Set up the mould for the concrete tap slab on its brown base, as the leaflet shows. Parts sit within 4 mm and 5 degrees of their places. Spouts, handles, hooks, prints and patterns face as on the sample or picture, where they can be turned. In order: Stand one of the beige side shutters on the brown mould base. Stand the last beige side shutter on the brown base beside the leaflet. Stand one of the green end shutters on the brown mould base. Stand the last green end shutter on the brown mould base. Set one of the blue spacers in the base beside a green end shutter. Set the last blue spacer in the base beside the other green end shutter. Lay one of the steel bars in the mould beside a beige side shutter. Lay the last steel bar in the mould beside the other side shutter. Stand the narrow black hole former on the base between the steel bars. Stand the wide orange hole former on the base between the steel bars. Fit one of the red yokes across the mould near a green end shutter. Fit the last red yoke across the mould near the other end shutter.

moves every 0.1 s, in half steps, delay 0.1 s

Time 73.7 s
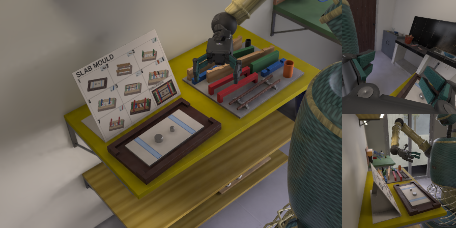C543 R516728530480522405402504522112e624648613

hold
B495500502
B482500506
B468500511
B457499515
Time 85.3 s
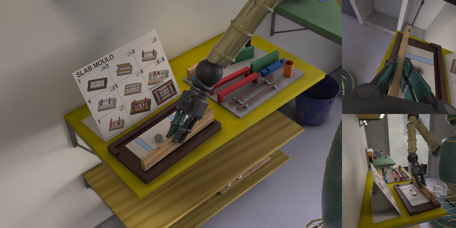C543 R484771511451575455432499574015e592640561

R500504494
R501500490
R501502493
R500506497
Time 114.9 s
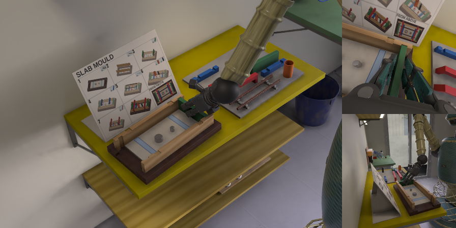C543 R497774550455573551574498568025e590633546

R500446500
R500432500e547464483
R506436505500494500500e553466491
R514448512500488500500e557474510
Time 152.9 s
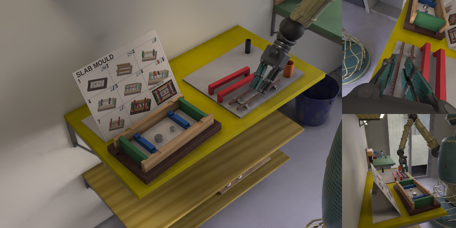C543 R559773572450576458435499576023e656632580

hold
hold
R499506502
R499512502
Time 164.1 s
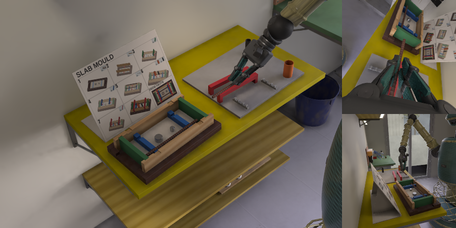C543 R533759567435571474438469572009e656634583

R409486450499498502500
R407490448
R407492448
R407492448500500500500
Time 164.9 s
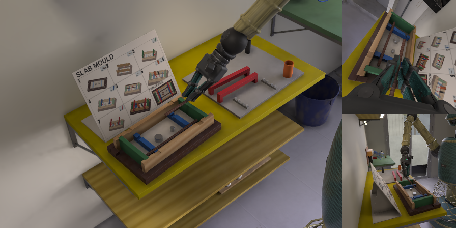C543 R492757543436572472436471571009e616634571

R409504450
R415510455500500500500
R425514461
R441518470499500502500
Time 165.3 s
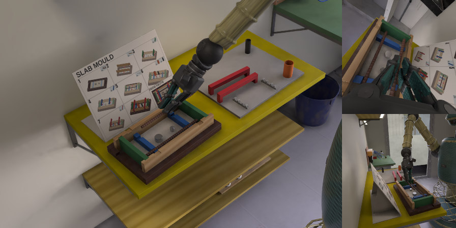C543 R473760533437572471436471571009e598637562

R457522479
R477520490
R491516498
hold
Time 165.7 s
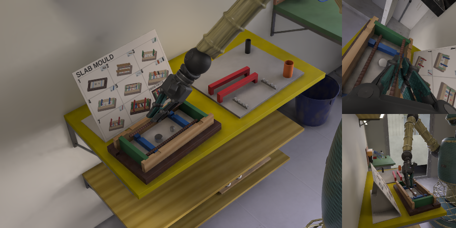C543 R467764529436571471436471571009e592642563

R500500500
hold
hold
R500516503
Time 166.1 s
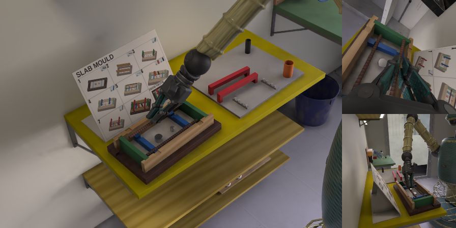C543 R466765529436571471436471571009e591642563

R500530503
R499528502
R500518500
R500510500
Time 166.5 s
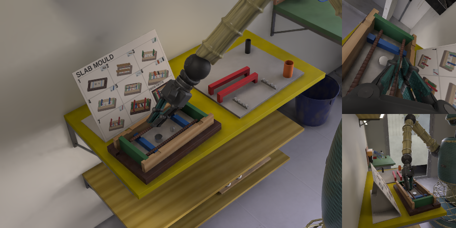C543 R466770530436571471436471571009e590648569

R500508500
R501506498
R501504498
R500504500
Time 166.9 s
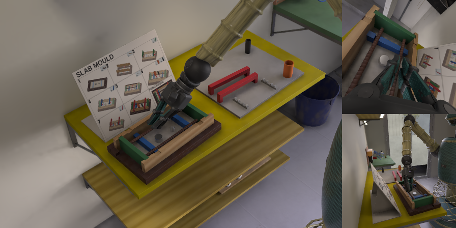C543 R466772529436571471436471571009e589649570

R500506500
hold
hold
hold
R500500500501500498510
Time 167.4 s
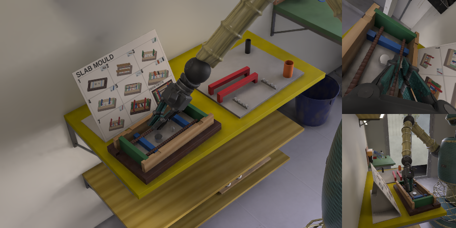C543 R466773529436571471436471571009e589650571

hold
hold
hold
hold
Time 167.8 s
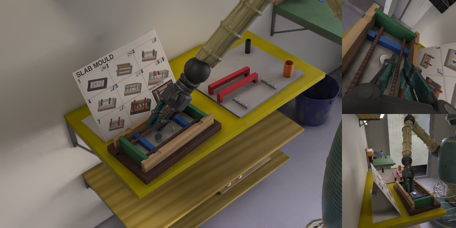C543 R466773530437572471436471571020e588649570

hold
R503486497
R505470494
R505452497
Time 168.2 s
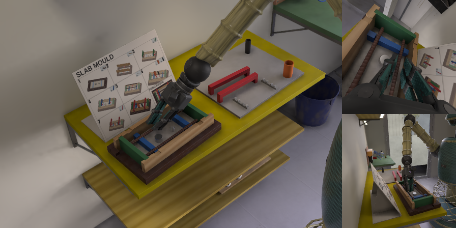C543 R467770529436572471436471571020e590646567

R506446502500502500500
R517450520498510499500
R531460540498518499500
R545470561496524499500
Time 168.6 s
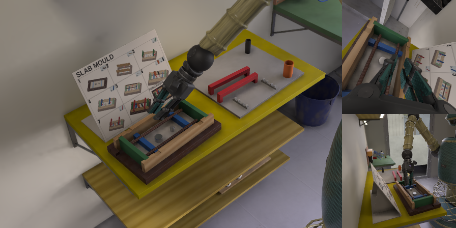C543 R471759534435572476441472576020e597637561

R556478575494530498500
R561482582494534498500
R562486581494534498515
R562490581494534498500
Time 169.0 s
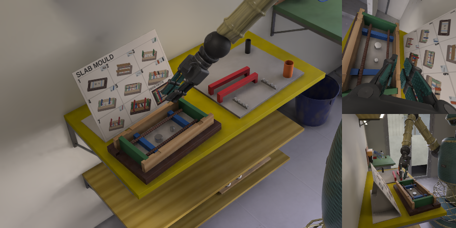C543 R484755551431572489461477589020e613633568

R561494582494534498500
R561494582496534499500
R563496584496536499500
R564498582494536498500
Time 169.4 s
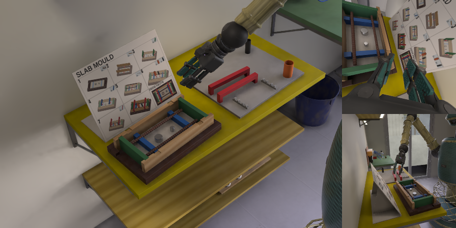C543 R498754570431572504486481597035e629633577

R564496582496534499500
R562498581496534499500
R561500585494536500500
R563500584494536500500
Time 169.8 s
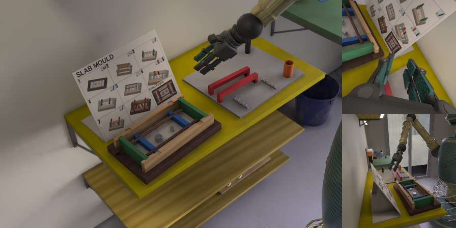C543 R512753588433572519512485598035e644635583

R564500582496536502500e556508517
R563500584496534502500e553508515
R563502584496534502500e553512515
R563504584496536502500e551514515
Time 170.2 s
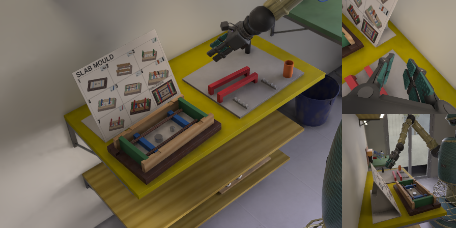C543 R526753607439572533537490592035e657638587

R563502584496536502500e548516515
R563504584496536502500
R563506584497536503500
R563508584497534503500
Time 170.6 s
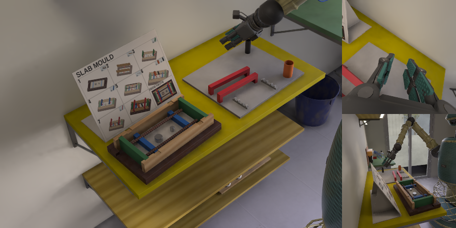C543 R540754625448572545561494579035e668643591

R562510581497534503500
R556514573497532503500
R550520565499528502500e517518514
R538522551499522502500e509516514
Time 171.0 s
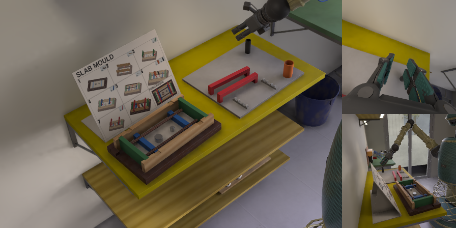C543 R553757641458572555577498563035e676647595

R527522536502516501500e505518515
R514518520502508501500
R506514508500504500500
R502508501
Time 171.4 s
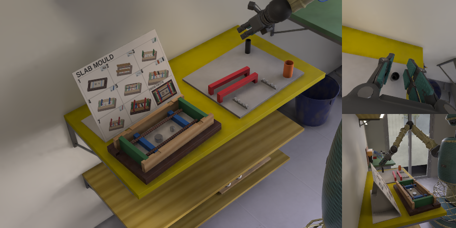C543 R557762647461572558582499557035e677651598

hold
hold
hold
R498510499
R497524497
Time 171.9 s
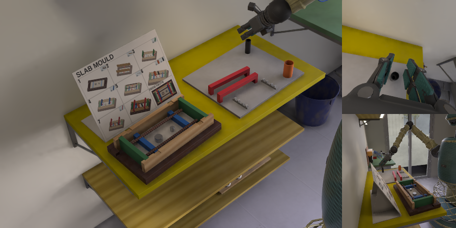C543 R557762647461572558582498557035e676651599

R498534499
R498536499
R501532498
R501524498500500500484
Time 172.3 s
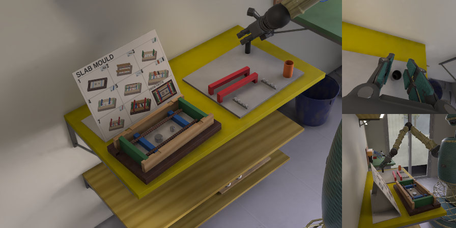C543 R557770646461572558582498557035e675656603

R501514498
R500506500
R500502500500500500495
hold
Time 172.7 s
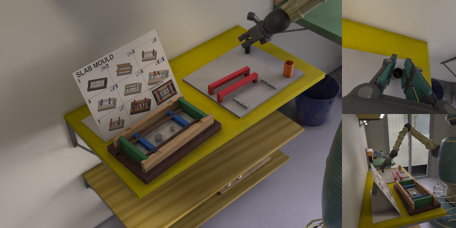C543 R557772646461572558582498557021e675658604

hold
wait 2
R495488496
R491476489500498500500
R475464465500492500500
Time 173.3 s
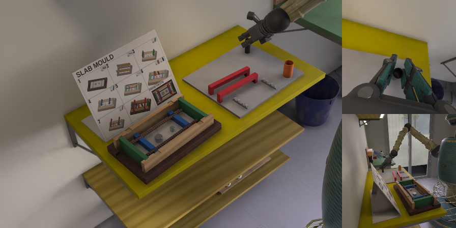C543 R556770645461572558582498557021e674656603

R461460442500488500500
R448464426500486500500
R442470418500484500500e459466475
R442474415500482500500e454468476
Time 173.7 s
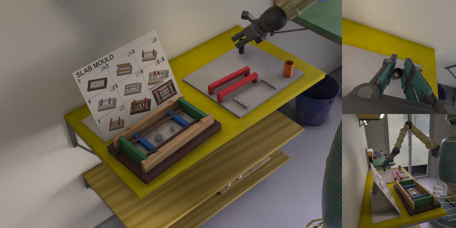C543 R546762630455572554576498565021e668649597

R440478413500482500500
R440480413499482502500
R439482415499482502500
R442482415500482500500
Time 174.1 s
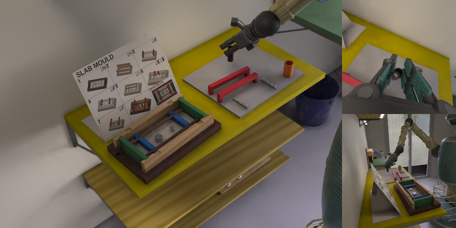C543 R532758611449572547566498575021e657644593

R440482413500482500500
R440484413500482500500
R440484413499482502500e446480471
R440484413499482502500e447480470
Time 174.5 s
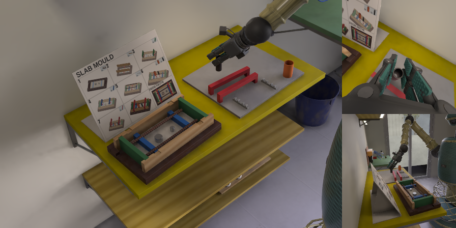C543 R519755592443572540556498583021e645639587

R440484413500482500500
R440488413500482500500
R440488413499482502500
R442488415499482502500
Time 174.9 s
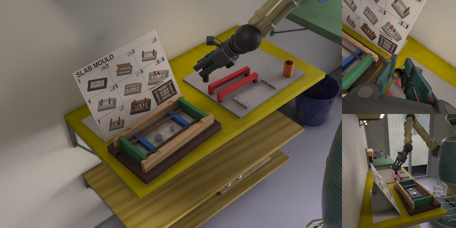C543 R506752573438572532544498590021e633635580

R442490415500482500500
R440494413500482500500
R439496412500482500500e438496465
R440498413499482502500e438500465
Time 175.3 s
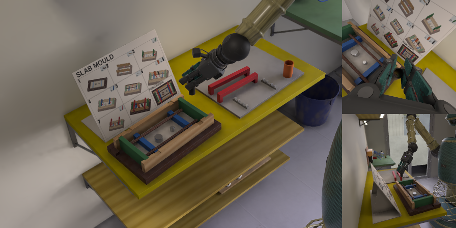C543 R493750553435572524532498595021e619634572

R442504415499484502500
R447512424499484502500
R454518434500486500500
R465526451500490500500
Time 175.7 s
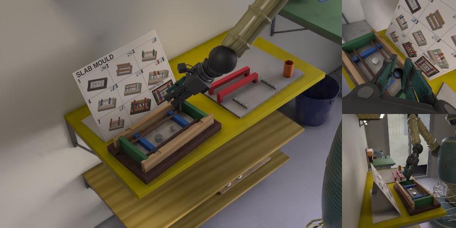C543 R481753536433572516521498598021e605636566

R476530466499492502500
R488526484
R497518495
R500508497
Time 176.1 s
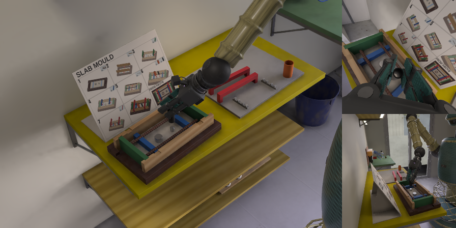C543 R478759531432572513517499598021e599640568

hold
hold
hold
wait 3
R502516501
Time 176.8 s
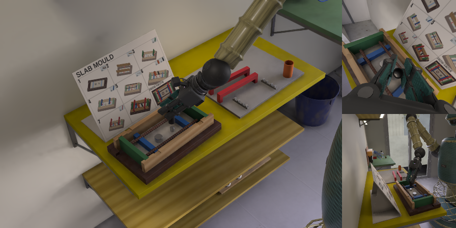C543 R477759531432572513517499598021e599641568

R500532503
R499532502
R500520500
R501514498503500500500e490504496
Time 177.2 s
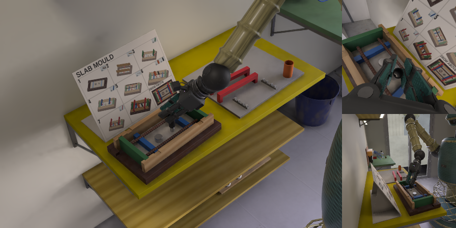C543 R477765532432572513517499598021e596645572

R500514500
R498516499
R500516500
R500512500
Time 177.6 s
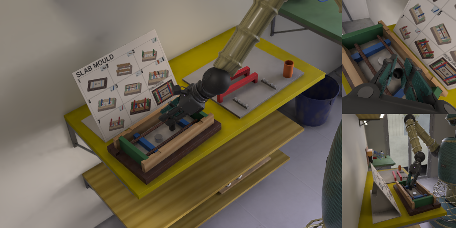C543 R477768531432572514517498598021e594647572

R500510500
hold
hold
R500502500500498500510
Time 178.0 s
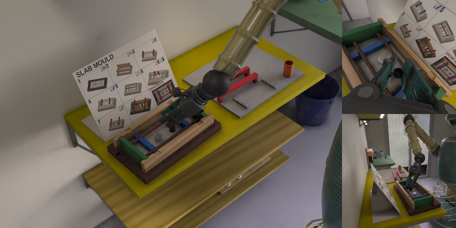C543 R477769531432572514517498598021e593648573

hold
hold
hold
hold
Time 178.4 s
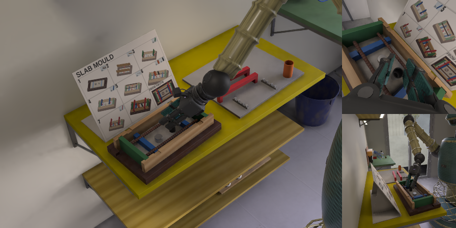C543 R477770531432572513517498599031e593648573

hold
hold
R500484500
R501466498
R501444498
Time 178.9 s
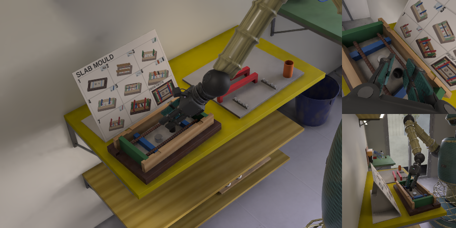C543 R477767532431572513517498599031e595646571

R503430500500502500500
R512432508500506500500
R530442518500512500500
R552456535498520499500e558456479
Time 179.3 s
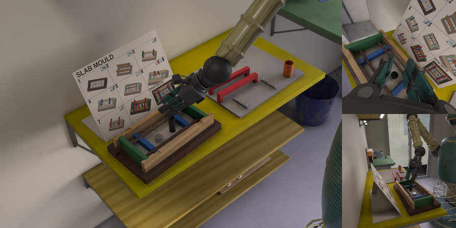C543 R480753533432572515520498598031e605635565

R573468547500526497500
R582480552501532498500
R586492556501534498516
R589502559500536497500
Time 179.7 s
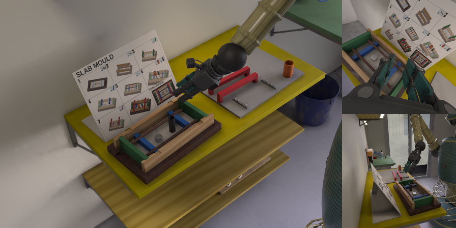C543 R496747543437572529540498592031e619628564

R590504557498536499500
R589508556500534500500e547484498
R589512559500536497500e542486494
R589514556500536497500e540490497
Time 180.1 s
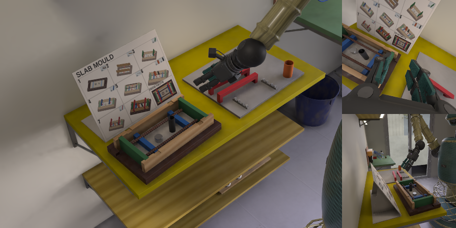C543 R516748556446572544562499579047e631625565

R589516556500536497500
R589516559501536498500
R588518558501534498500
R589520556500534497500
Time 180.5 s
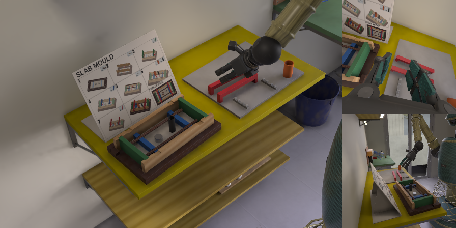C543 R535751569460572556580498560047e640624567

R589520556498536499500
R589518556498536499500
R590518557500536497500e533500505
R590518557501536498500e531500503
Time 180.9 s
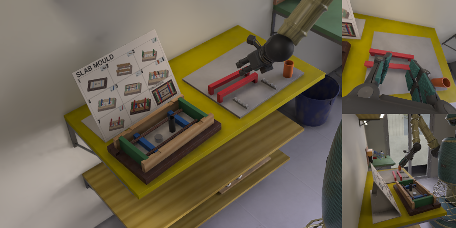C543 R555754581476573563593499537047e649625570

R589518556501536498500
R589518556501536498500
R586518556500534497500
R580516551498532499500
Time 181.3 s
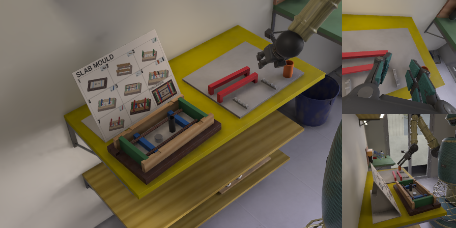C543 R575758594493573568599498512047e658626572

R573514545500528500500
R561512537501524498500
R546510529501518498500
R530506521501512498500
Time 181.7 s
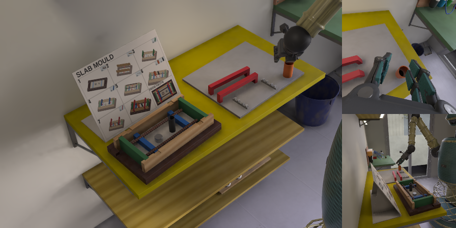C543 R589761603506574567600499492047e665628575

R516502512501508498500
R507500504
hold
R500500500
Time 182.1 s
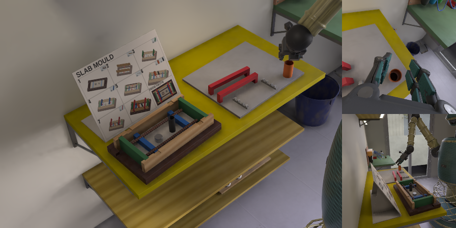C543 R593761605510573567599498488047e666629575

hold
hold
hold
R500512500
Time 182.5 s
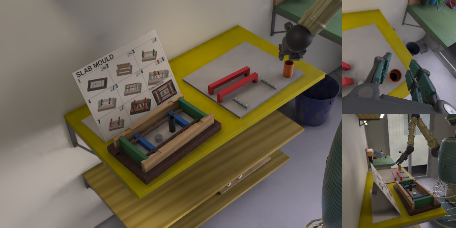C543 R593762605510573567599498488047e666629575

R499526502
R497536500
R498538499
R501532498
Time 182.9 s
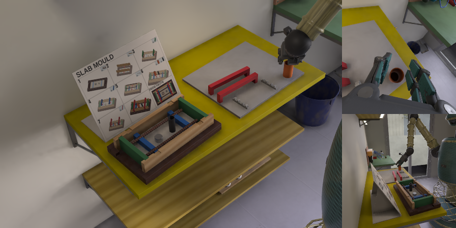C543 R592769606510573567599498488047e660632580

R501524498499500502484
R501514498
R500506500500500500500
hold
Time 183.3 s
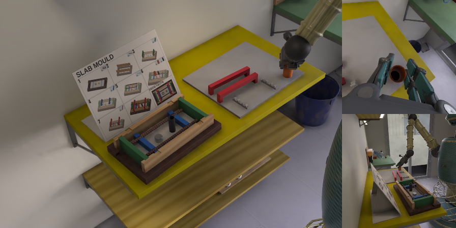C543 R593772606509573567599499488034e658633582

hold
R498488499500500500495
R493472496
R473448482
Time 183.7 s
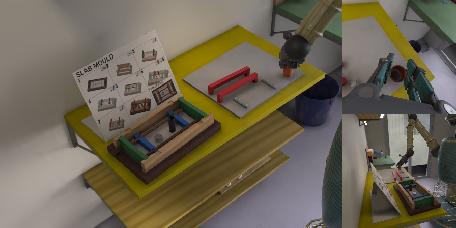C543 R592769605509573567599499488034e659632580

R454436468500498500500
R433440455500496500500
R420452449500494500500
R415462445500494500500
